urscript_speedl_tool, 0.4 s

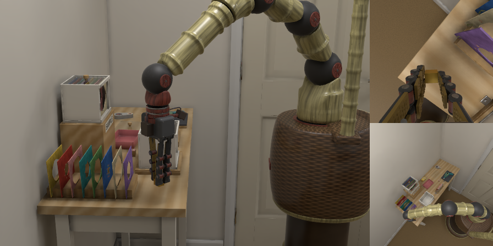R -71 516 1212, 0 100 0, -65 0 76, 23. Camera 594, 0 29 96, 100 -1 0

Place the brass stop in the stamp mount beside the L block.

speedl(in_tool([-0.007, 0.003, -0.216, 0.00, 0.00, 0.00]), a=5)
rq_move(221)
